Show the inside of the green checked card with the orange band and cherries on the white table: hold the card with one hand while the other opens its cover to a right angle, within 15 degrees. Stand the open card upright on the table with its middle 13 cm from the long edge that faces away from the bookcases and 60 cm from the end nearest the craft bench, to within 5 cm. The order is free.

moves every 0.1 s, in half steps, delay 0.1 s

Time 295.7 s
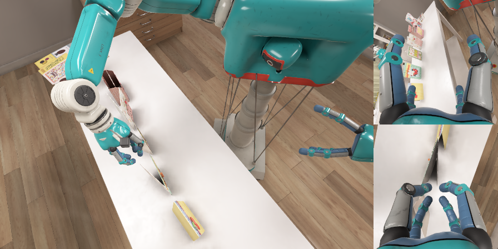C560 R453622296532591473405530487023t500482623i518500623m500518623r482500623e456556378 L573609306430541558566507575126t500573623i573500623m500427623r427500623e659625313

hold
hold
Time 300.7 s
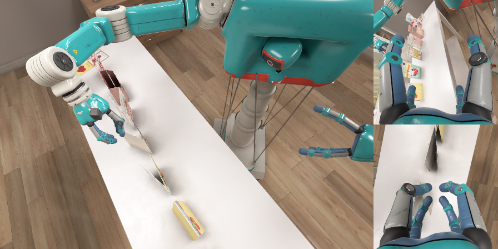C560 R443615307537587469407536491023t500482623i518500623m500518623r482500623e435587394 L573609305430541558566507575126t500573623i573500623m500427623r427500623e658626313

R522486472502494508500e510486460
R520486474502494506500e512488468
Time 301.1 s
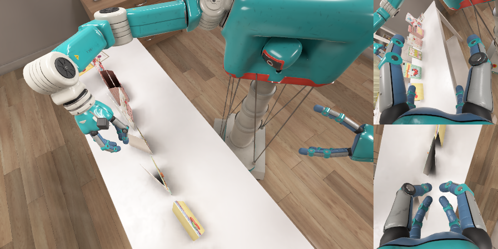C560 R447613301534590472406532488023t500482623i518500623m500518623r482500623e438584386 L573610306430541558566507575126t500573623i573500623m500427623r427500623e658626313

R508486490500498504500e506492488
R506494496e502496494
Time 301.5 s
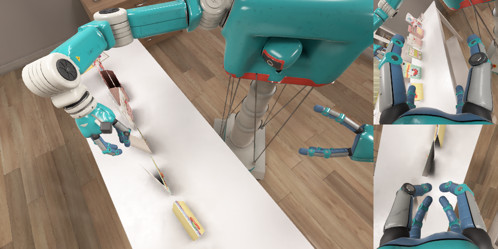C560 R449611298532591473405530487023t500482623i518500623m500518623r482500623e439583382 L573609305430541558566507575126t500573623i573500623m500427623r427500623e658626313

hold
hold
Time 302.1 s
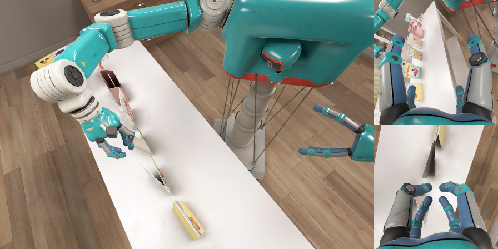C560 R451616297532591473405530487023t500482623i518500623m500518623r482500623e439584382 L573609306430541558566507575126t500573623i573500623m500427623r427500623e658626313

R528560482500498500500
R526558484
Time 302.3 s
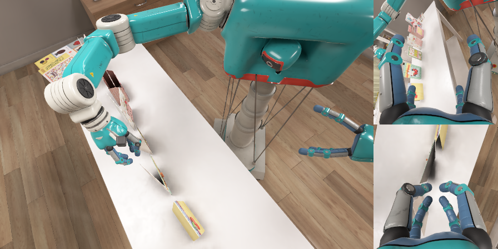C560 R454623295532591474406530486023t500482623i518500623m500518623r482500623e440587381 L573609305430541558566507575126t500573623i573500623m500427623r427500623e658626313

R520548488498498500500
R516538490
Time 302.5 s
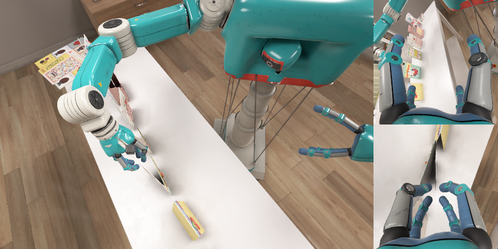C560 R456629293533591474406530486023t500482623i518500623m500518623r482500623e440590379 L573609305430541558566507575126t500573623i573500623m500427623r427500623e658626313

R510526494
R508518496
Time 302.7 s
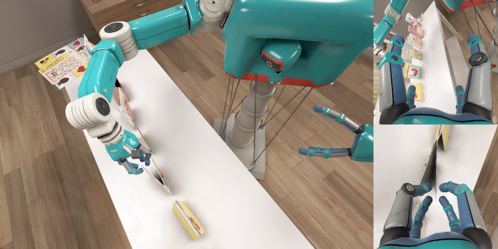C560 R458633292533591474406530485023t500482623i518500623m500518623r482500623e440592379 L573609306430541558566507575126t500573623i573500623m500427623r427500623e658626313

R506508498
hold
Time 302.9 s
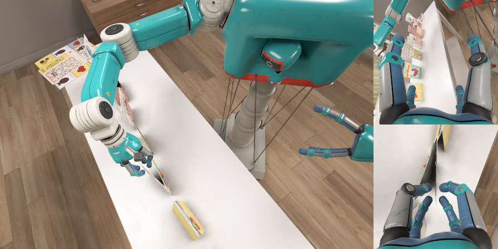C560 R458635291533591474406530485023t500482623i518500623m500518623r482500623e441593378 L573609306430541558566507575126t500573623i573500623m500427623r427500623e658626313

hold
Rt500504500i497500500m500497500r503500500 L492496504496494498500t500496500i496500500m500504500r504500500
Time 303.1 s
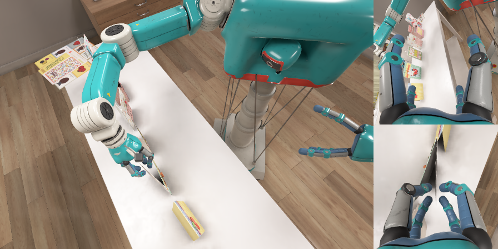C560 R459635291533591474406530485023t500482623i518500623m500518623r482500623e441594378 L573609306430541558566507575126t500573623i573500623m500427623r427500623e658626313

Rt500505500i496500500m500496500r504500500 L482496506494488498500t500488500i488500500m500512500r512500500
Rt500505500m500496500 L474496508492482498500t500488500i488500500m500512500r512500500
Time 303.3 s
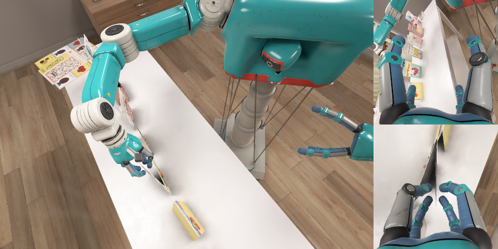C560 R459635291533591474406530485020t500484623i517500623m500517623r483500623e441594378 L572609306428543555564508577126t500570623i570500623m500430623r430500623e658626313

Rt500505500i496500500m500496500r504500500 L470498508490476496500t500490500i489500500m500511500r511500500
Rt500505500i496500500m500496500r504500500 L470498508488474496500t500494500i489500500m500511500r511500500
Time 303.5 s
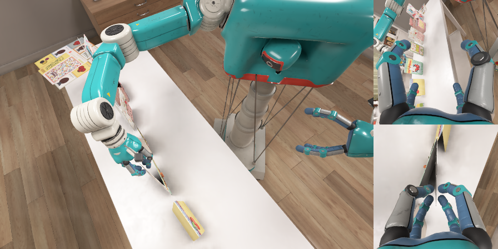C560 R459635291533591474406530485014t500487623i514500623m500514623r486500623e441594378 L569609306425545548558510581108t500561623i561500624m500439624r439500624e658626313

R500496502t500505500i496500500m500495500r504500500 L472496508486474496500t500495500i489500500m500511500r511500500
Rt500505500i495500500m500495500r505500500 L474496508488474496500t500495500i489500500m500511500r511500500
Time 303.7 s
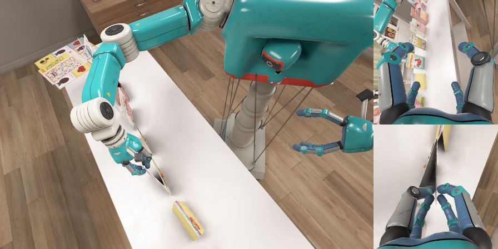C560 R459635291533591473406530485009t500490623i512500623m500512623r488500623e441594378 L565609307421548538550513586098t500557624i555500624m500445624r445500624e659626313

Rt500505500i495500500m500495500r505500500 L474496508488474496500t500494500i489500500m500511500r511500500
Rt500505500i495500500m500495500r505500500 L474496508488474496500t500493500i489500500m500511500r511500500
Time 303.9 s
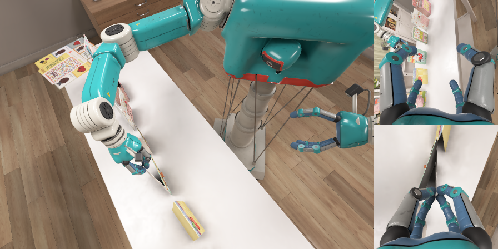C560 R458635291533591473406530485004t500492623i510500623m500510623r490500623e441594378 L562609307419551528541516590089t500554624i548500623m500452623r452500623e660625313

Rt500500499i500500499m500499500r505500500 L476496508488472496500t500492500i488500500m500512500r512500500
Rt500501499i498500499m500498499r505500499 L478498508488472496500t500491500i488500500m500512500r512500500
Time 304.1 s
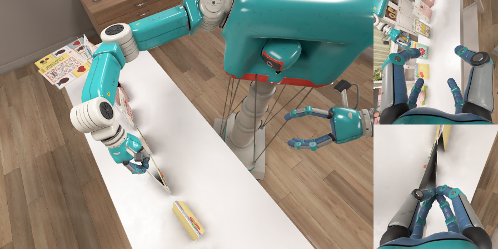C560 R458635291533591473406530485002t500493624i509500624m500509624r491500624e441594378 L559609308418554518532519593078t500549624i542500624m500458624r458500624e660624312

R502494504t500509495i489500494m500489494r511500494 L478498508486474496500t500491500i488500500m500512500r512500500
R512476510t500516491i480500488m500480487r519500487 L476496508486474494500t500489500i487500500m500513500r513500500
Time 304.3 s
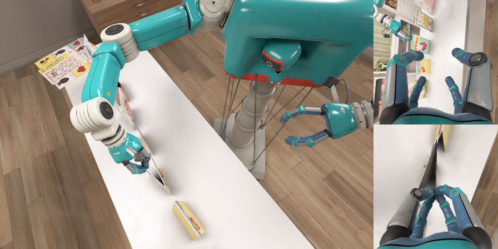C560 R458635291533591473406530485003t500493624i509500623m500509624r492500624e441594378 L557609308417556506523523595065t500544624i535500624m500465624r465500624e659623312

R526456520500502500500t500519488i475500483m500475482r524500481 L476496508488474494500t500488500i487500500m500513500r513500500
R548444534500506500500 L476496508488474496500t500487499i494500499m500506499r506500499
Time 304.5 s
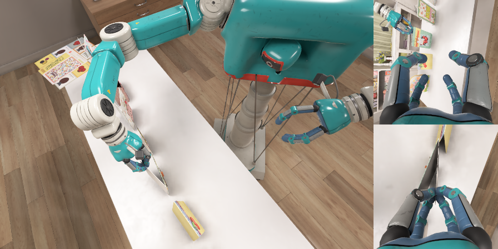C560 R460632293533591474406530485000t500494623i507500623m500507623r493500623e440593379 L554609308418558495514528595051t500537624i528500624m500472624r472500624e657621311

R566440544500514500500i477500484m500477484r523500483 L478498508488474496500t500487499i493500499m500507499r507500499
R570444544500524500500 L478498508488474496500t500490499i497500499m500503499r503500499
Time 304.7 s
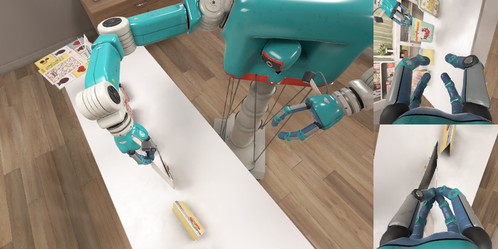C560 R466626296532591473405529488000t500495623i507500622m500506623r494500623e439590381 L552609309420558485505532595038t500529623i523500623m500477623r477500623e654620310

R564452536500532500500m500478484 L476498506488474496500t500497498i491500497m500509497r509500497
R560458524500536498500 L476498504486472496500t500498500i498500500m500502500r502500500e448490498
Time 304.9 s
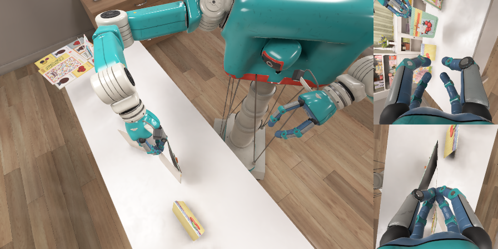C560 R473620301528591470404529498000t500495623i507500622m500506623r494500623e438586385 L549609309423559475497536593029t500523623i520500623m500480623r480500623e651618309

R558462514498538498500 L476498506486472496500t500498500i497500499m500503499r503500499
R556466506498538498500 L474498506488474496500t500491498i491500496m500509496r509500496
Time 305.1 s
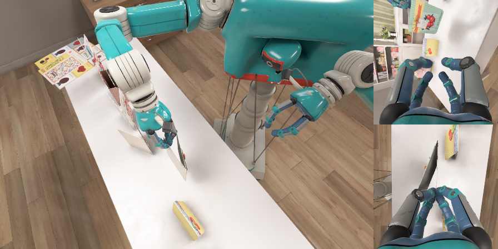C560 R480616303524591466405529511000t500495623i507500622m500506623r494500623e438584386 L547610309427558464487541591026t500522622i517500622m500483622r483500622e645617309

R556468500500538498500 L474498504488474494500t500497501i501500501m500499501r499500501
R554468492500538498500 L474500504488474494500t500497499i495500498m500505498r505500498
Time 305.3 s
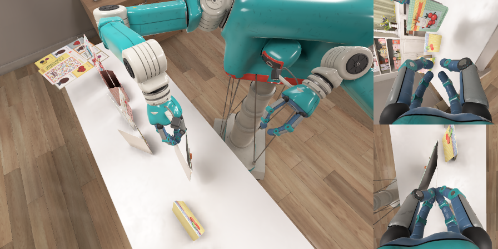C560 R485613303519591462408529525000t500495623i507500622m500506623r494500623e439582384 L544610309432558454479545587017t500518621i513500620m500487620r487500620e639615309

R554468488500538498500 L472502502488474496500t500502502i506500503m500494503r494500503e446468502
R556470484500538498500 L472502502488474496500e450454500
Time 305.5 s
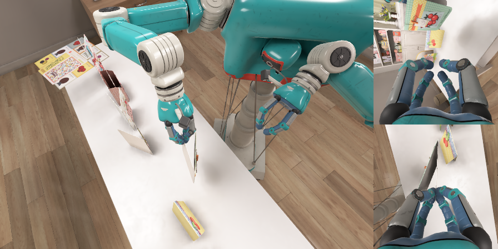C560 R491610301513591460412529538000t500495623i507500622m500506623r494500623e441581379 L541610309438557445472549583017t500517622i514500621m500486621r486500621e633613309

R558470480500538500500t500518488i478500485 L472500500488472496500m500495502r495500502e448446502
R560470478500538500500 L470502498488474496500i502500501e444448508
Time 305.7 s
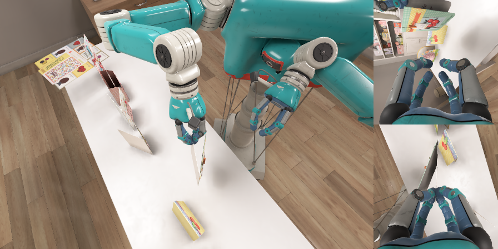C560 R497607299508591459418529550000t500495623i507500622m500506623r494500623e444579373 L538610309445555437465553577023t500519623i517500623m500483623r483500623e628608309

R562470476498538500500 L466504496488474496500e444452512
R558472476498532500500 L462508490488478496500e448452514
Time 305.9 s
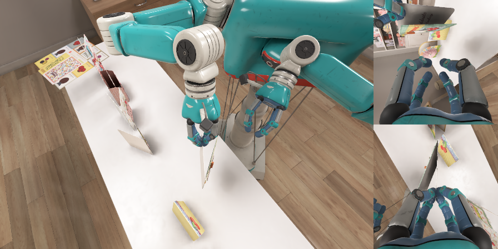C560 R504604297502591459426529561000t500495623i507500622m500506623r494500623e449577366 L535611308453553429458557571024t500519623i518500623m500481623r481500623e622602309

R550474480498524500500 L458512484490484496500e454458516
R530484490 L464514478496490498500e468464512
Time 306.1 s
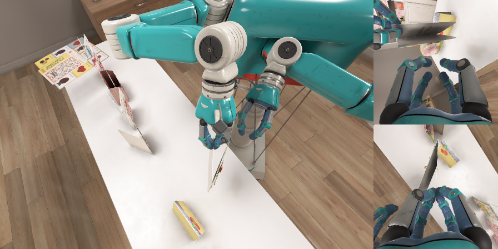C560 R510601294497591458433529569000t500495623i507500622m500506623r494500623e455575359 L531612306459550423454561564024t500519623i519500623m500481623r481500623e616597311

R510492498500504500500 L474514478e488472504
L486508486e498484500
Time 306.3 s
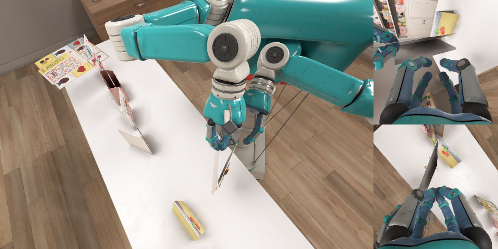C560 R512600293495591458436529571000t500495623i507500622m500506623r494500623e458573355 L527614304462549422452562562024t500519623i519500623m500481623r481500623e612593313

Re498494504 Le502496500
L502498500
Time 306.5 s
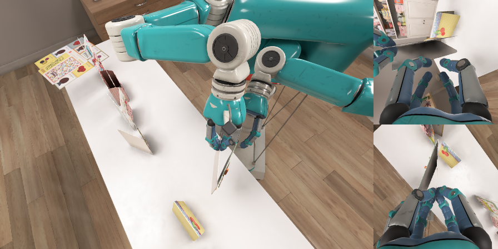C560 R512600293495591459436529571000t500495623i507500622m500506623r494500623e458573355 L526615302462550422452562562024t500519623i519500623m500481623r481500623e612591313

hold
hold
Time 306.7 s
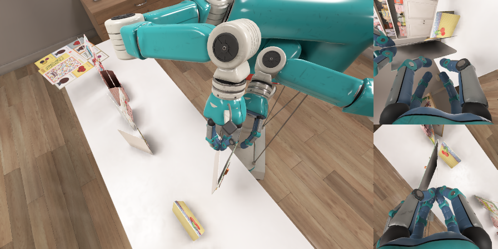C560 R512600293495591458436529571000t500495623i507500622m500506623r494500623e458572355 L526615302462550422452562563024t500519623i519500623m500481623r481500623e612591313

hold
R500498502t500519487i479499485m500478485 L500496504
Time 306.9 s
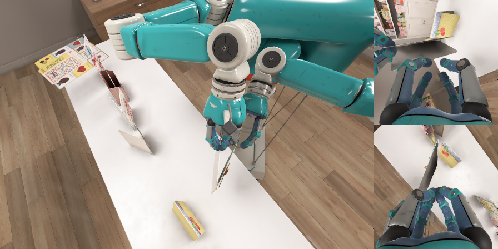C560 R512600293495591459436529571000t500495623i507500622m500506623r494500623e458573355 L526615302462550422452562563024t500519623i519500623m500481623r481500623e612591313

L500494504
R500498502
